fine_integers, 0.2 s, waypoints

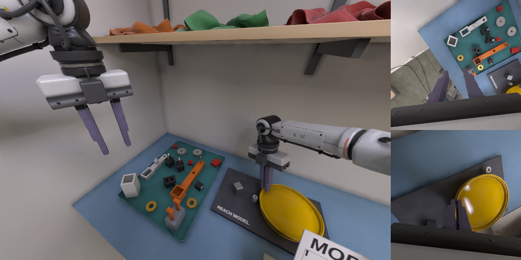R 546 -136 60, -17 -20 -96, -62 -74 27, 4. L 334 299 324, 0 1 -100, 84 -54 0, 40. Base. Camera 155 29 530, 80 27 -54, 32 -95 0
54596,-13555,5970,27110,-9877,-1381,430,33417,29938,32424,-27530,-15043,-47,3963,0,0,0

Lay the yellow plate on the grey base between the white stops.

54616,-13622,6015,26978,-9831,-1405,0,33420,29968,32402,-27533,-15048,-45,3963,-8,4,0
